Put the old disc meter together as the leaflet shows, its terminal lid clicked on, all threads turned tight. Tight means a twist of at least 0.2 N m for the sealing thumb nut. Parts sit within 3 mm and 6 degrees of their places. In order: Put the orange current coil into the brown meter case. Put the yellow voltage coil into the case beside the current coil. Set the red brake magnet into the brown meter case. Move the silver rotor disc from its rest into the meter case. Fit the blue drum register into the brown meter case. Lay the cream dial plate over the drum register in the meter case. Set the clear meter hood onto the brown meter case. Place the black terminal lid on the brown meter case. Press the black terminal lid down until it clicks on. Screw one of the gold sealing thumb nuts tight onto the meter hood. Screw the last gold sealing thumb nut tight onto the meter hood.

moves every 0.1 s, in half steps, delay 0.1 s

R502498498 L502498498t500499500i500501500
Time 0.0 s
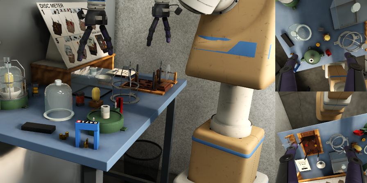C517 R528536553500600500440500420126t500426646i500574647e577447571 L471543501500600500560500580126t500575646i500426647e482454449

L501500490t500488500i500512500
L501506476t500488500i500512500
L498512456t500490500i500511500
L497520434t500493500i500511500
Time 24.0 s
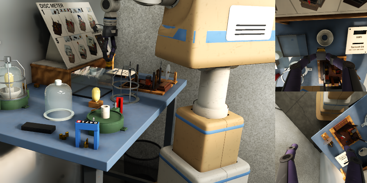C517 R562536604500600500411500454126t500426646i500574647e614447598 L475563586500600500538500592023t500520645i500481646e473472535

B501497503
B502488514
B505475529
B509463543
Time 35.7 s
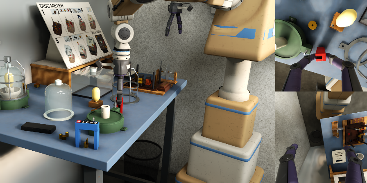C517 R553536635500600500444500417126t500426646i500574647e602447655 L493582500500600500498500600020t500518645i500481646e509484457

hold
L504476500
L504452502
L504420508
L507394516500502500500
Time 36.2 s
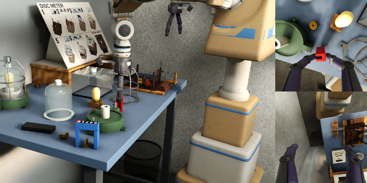C517 R553536635500600500444500417126t500426646i500574647e602447655 L493578500500600500498500600020t500518645i500481646e509483456

L514378533500504500500e497450514
L521376555500508500500e488424539
L530388581498510500500e481400565
L537408598498512498500e483394589
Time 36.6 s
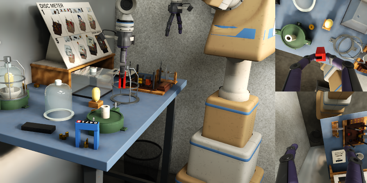C517 R553536635500600500444500417126t500426646i500574647e602447655 L495556506499600501501499600020t500518645i500481646e510473457

L542432614498514498500e482410609
L544454622500516498500e484434617
L547472628500518498500e487454627
L549480632500518498500e493466633
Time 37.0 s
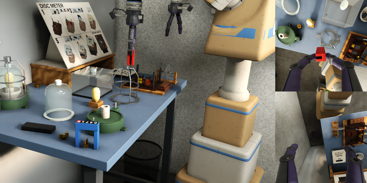C517 R553536635500600500444500417126t500426646i500574647e601447655 L502541528499600499510501599020t500518645i500481646e506455477

L549484632502518498500e503476632
L549486634502516498500
L549490636502518500500
L549498632502518500500
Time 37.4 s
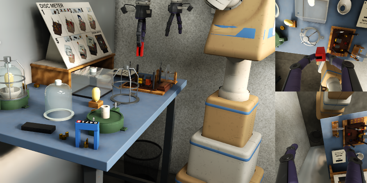C517 R553536635500600500444500417126t500426646i500574647e601447655 L511538554500600499522501598020t500518645i500481646e507449504

L547516626502516500500
L544540620502516500500
L537572600502514500500
L528598581502510500500
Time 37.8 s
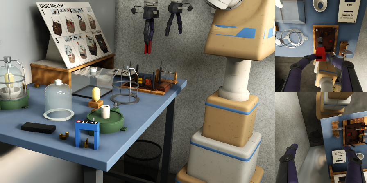C517 R553536635500600500444500417126t500426646i500574647e601447655 L521544583501600499535501594020t500518645i500481646e515455536

L517608549502506500500
L509608526502504502500
L504586508
L502558502
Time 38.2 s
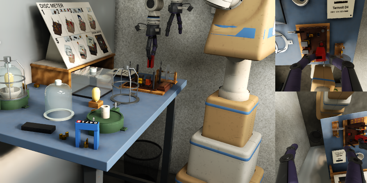C517 R553536635500600500444500417126t500426646i500574647e601447655 L524563592501600498538501592020t500518645i500481646e518467545

L500526498
L500508496502500500500
L500498496
hold
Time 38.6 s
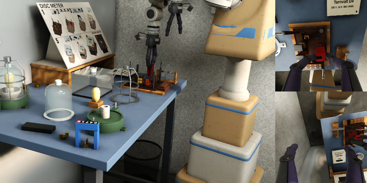C517 R553536635500600500444500417126t500426646i500574647e601447655 L524571593500600499539501592020t500518645i500481646e517472546

hold
hold
L500498496
L500498494
hold
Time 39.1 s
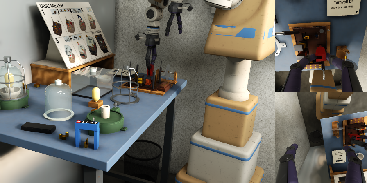C517 R553536635500600500444500417126t500426646i500574647e601447655 L524571593500600499539500592020t500518645i500481646e517473546

hold
hold
L502506498
L502516498
L502520498500500502500
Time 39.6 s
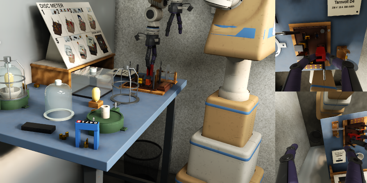C517 R553536635500600500444500417126t500426646i500574647e601447655 L524572593500600499539500592020t500518645i500481646e517473546

L500518498
L502512498
L504506498
L504504496
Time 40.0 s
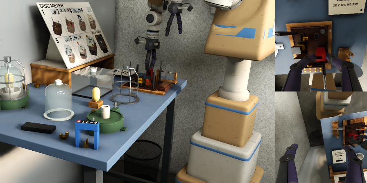C517 R553536635500600500444500417126t500426646i500574647e601447655 L524576593500600499539501592020t500518645i500481646e517476547

L504504496
L502506496
L500508498
L500506498
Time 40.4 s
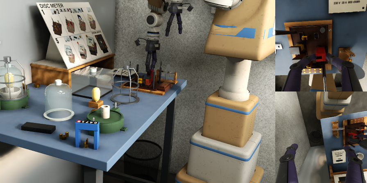C517 R553536635500600500444500417126t500426646i500574647e601447655 L524578592500600499539501592020t500518645i500481646e517477548

hold
hold
hold
Lt500494498i500509497
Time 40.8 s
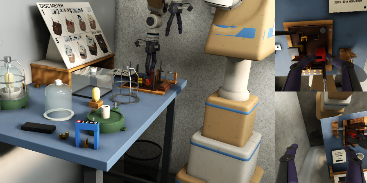C517 R553536635500600500444500417126t500426646i500574647e601447655 L524579592500600499539501592020t500518645i500481646e517478548

Lt500499500i500501500
Lt500502500i500498500
Lt500504500i500496500
Lt500504500
hold
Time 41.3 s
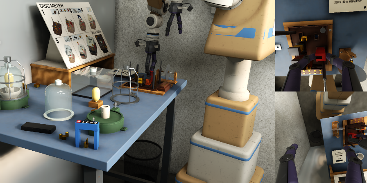C517 R553536635500600500444500417126t500426646i500574647e601447655 L524579592500600499539501592026t500521646i500478646e517478548

Lt500503500i500498500
hold
Lt500502500
Li500499500
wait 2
R508504504500490500500t500512500i500488500 L502478498
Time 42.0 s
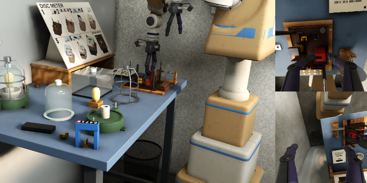C517 R553536635500600500444500417126t500426646i500574647e601447655 L524579592500600499539501592034t500526646i500475646e517478548

R516512509500476500500 L500458494
R529522517500458500500t500510499i500490499 L494442470
R537532522500442500500t500507499i500490499 L491442442500498498500
R543540528500430500500t500506500i500489500 L481456405500496498500
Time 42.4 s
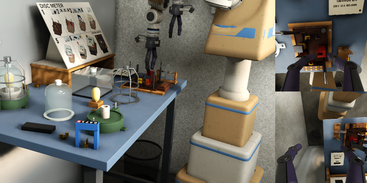C517 R556539637500600500458500409107t500438646i500561647e603448658 L523572591499600500539501592034t500526646i500475646e516473545

R546544532500426500500t500506500i500488500 L474472381
R548544534500422500500t500506500i500488500e526512529 L473464371500496500500
R550544533500420500500t500507500i500488500e528518533 L476444377
R550544533500420502500t500508500i500488500e528534541 L478420391
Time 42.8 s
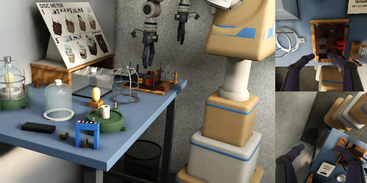C517 R565548644500600500508500400086t500446646i500548647e609451664 L519564570500600501537500593034t500526646i500475646e505465525

R552546533500422500500t500508500i500488500e531550548 L481406401498498498500
R546540532502430500500t500508500i500488500e528546541 L484408417
R541536528502436500500t500508500i500488500e528546535 L486414425498498498500
R529526521502452500500t500509500i500488500e519532523 L489434444
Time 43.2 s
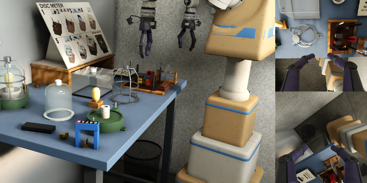C517 R574558651500600500558500419061t500456646i500533647e615459673 L514547549500600501535499594034t500526646i500475646e504454501

R521518513500466500500t500512500i500494500 L492454460496498500500
R510506507500482500500t500512500i500495500 L497476480
Rt500512500i500496500
R502498500t500501500
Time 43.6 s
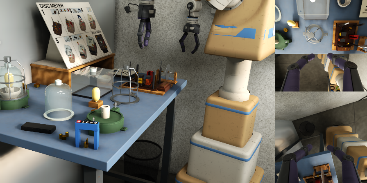C517 R579562654500600500577500437038t500469646i500523647e619463677 L512537541500600500534500594034t500526646i500475646e507449490

Rt500504499i500490498
Rt500502499i500498499
Rt500508498i500493497
R504496498t500503501i500504501
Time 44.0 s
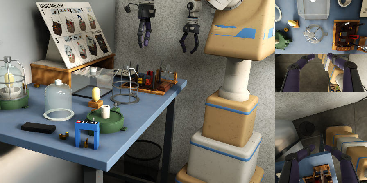C517 R579562655500600500577500437024t500475645i500516646e619463677 L512537541500600500534500594034t500526646i500475646e507449490

R504494498t500500501i500503501
Rt500502500i500497500
R502496498t500501500i500502501
Ri500503501
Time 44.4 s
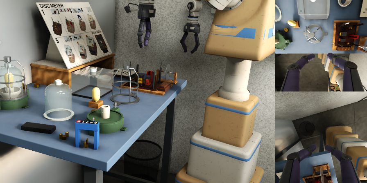C517 R579561654500600500577500437020t500480645i500516646e619463677 L512537541500600500534500594034t500526646i500475646e507449490

hold
B499503504
B496511517
B491522535
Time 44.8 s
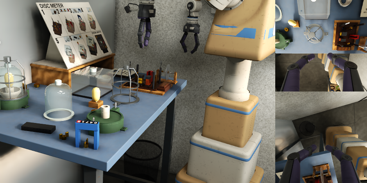C517 R578562654500600500578500437024t500479646i500520647e619463676 L513537540500600499534501594034t500526646i500475646e507449490

B485533551
B482539561
L502498494502500500500 B481542567
B481541566
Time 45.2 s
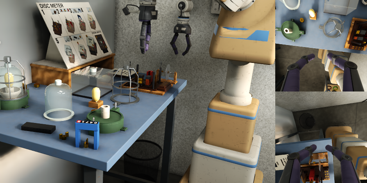C517 R561561632500600500586500449024t500479646i500520647e601462663 L513537510500600500519500598034t500526646i500475646e514449463

B484536557
B488527542
B493516525
hold
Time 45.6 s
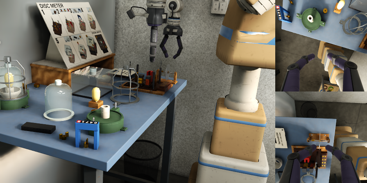C517 R547561608500600500593500463024t500479646i500520647e579463642 L519538480500600501504499600034t500526646i500475646e528449431

hold
hold
hold
hold
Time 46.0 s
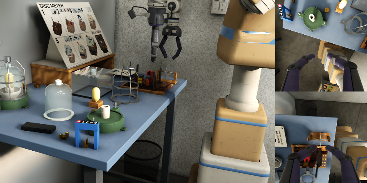C517 R547562609500600500593500463024t500479646i500520647e579463642 L519537481500600500504500600034t500526646i500475646e528449430

hold
hold
hold
R502482500
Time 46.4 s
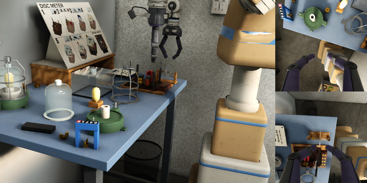C517 R547561608500600500593500463024t500479646i500520647e579463642 L519537480500600500504500600034t500526646i500475646e529449430

R502470500
R500476500
R498496502
R498514502
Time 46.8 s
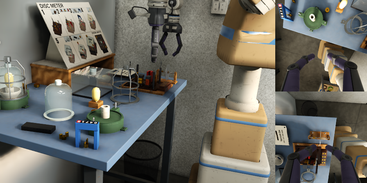C517 R547558609500600500593500463024t500479646i500520647e580461642 L519537480500600500504500600034t500526646i500475646e528449430

R500524500
R502520498
hold
R504498500
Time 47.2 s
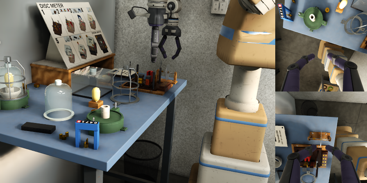C517 R547562609500600500593500463024t500479646i500520647e579463642 L519537480500600500504500600034t500526646i500475646e528449430

hold
R502500500
R500512500500502500500
R500524500
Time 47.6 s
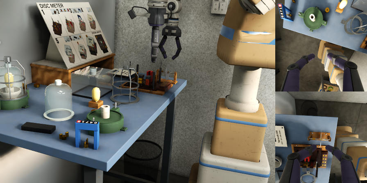C517 R547563609500600500593500463024t500479646i500520647e578464642 L519537480500600500504500600034t500526646i500475646e528449430

R500534500500502500500
R500538498
R502536498500502502500e490536503
R502528500e494536504
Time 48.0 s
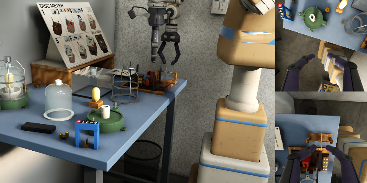C517 R546571609500600500592500462024t500479646i500520647e576470642 L519537480500600500504500600034t500526646i500475646e528449430

R504516500
R502504500
hold
Rt500504500i500495500
hold
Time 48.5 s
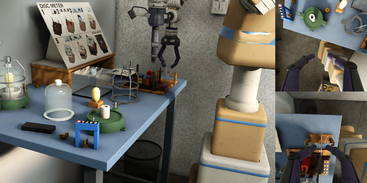C517 R546573609500600500592500461024t500479646i500520647e576473643 L519537480500600500504500600034t500526646i500475646e529449430

Rt500504500i500495500
Rt500504500i500495500
Rt500504500i500495500
Rt500504500i500495500
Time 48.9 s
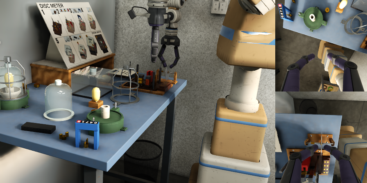C517 R546573609500600500592500461013t500484646i500514647e576473643 L519537480500600500504500600034t500526646i500475646e529449430

Rt500504500i500494500
Rt500504501i500494500
Rt500504501i500494500
Rt500505500i500499500
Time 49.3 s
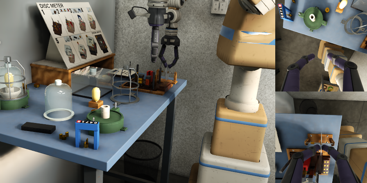C517 R546573609500600500592500461002t500490646i500508647e576473643 L519537480500600500504500600034t500526646i500475646e529449430

Rt500503498i500495497
Rt500507496i500487494
Rt500511494i500481490
Rt500512494i500480490
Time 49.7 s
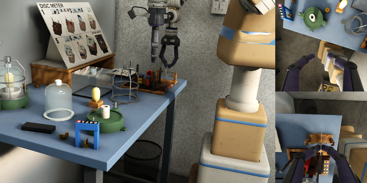C517 R546573609500600500592500461000t500492646i500506647e576473643 L519537480500600500504500600034t500526646i500475646e529449430

hold
R502494500
R502478500
R500458498
R496428492
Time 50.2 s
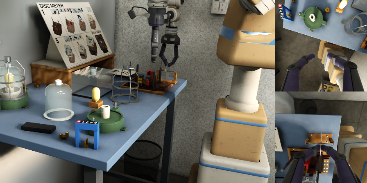C517 R546569609500600500592500461000t500492646i500505646e577470643 L519537480500600500504500600034t500526646i500475646e529449430

R483406481
R460408456
R434428433
R415452414
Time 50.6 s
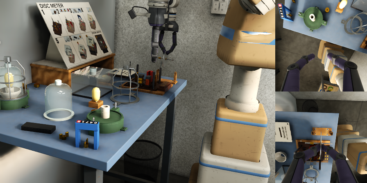C517 R540554603499600500592501461000t500492646i500505646e577462640 L519537481500600500504500600034t500526646i500475646e529449430

R411476410e432488395
R424510420
R441536437
R468548464
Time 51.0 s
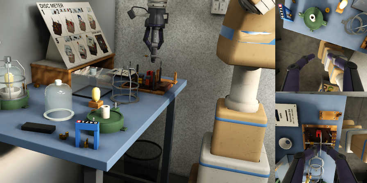C517 R523552586500600500592500461000t500492646i500505646e564460620 L518537480500600500504500600034t500526646i500475646e528449430

R489542489
R500526502
hold
hold
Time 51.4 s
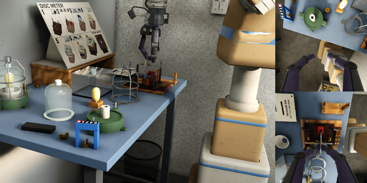C517 R520559583500600500592500461000t500492646i500505646e559466614 L519537480500600500504500600034t500526646i500475646e529449430

hold
R502512502500500500500
R502526502
R502542502500500498500
R502546502
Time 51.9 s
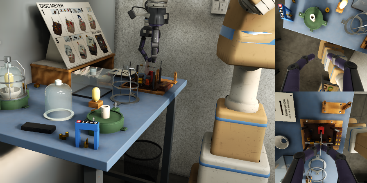C517 R520562583500600500592500461000t500492646i500505646e559468614 L519537480500600500504500600034t500526646i500475646e529449430

R504540502
R504524500
R504514500
R504512502
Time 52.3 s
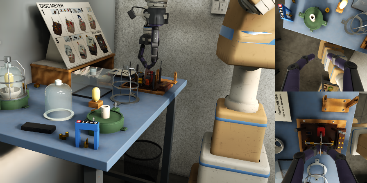C517 R520570583501600500592499461000t500492646i500505646e557473613 L518537480500600500504500600034t500526646i500475646e529449430

hold
R502500502
hold
hold
